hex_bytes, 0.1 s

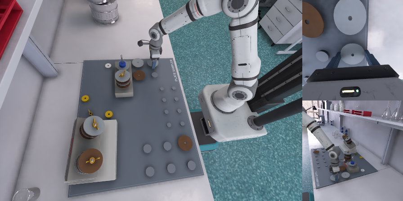R 78 681 639, 0 100 1, -13 -1 99, 75. Base. Camera 710, 9 89 45, 99 -10 0

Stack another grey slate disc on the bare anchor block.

8497EC7688008008006C3800800800
